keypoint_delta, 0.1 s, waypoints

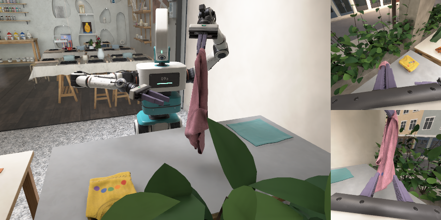R -5 371 1006, 87 18 -46, -47 -1 -88, 49. L 148 133 946, -19 59 -78, -97 -1 24, 3. Base. Camera 1478, 0 38 92, 100 0 0

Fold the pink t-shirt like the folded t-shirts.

R516493494501504507505505505 L494502489515498494507498498 B500500500
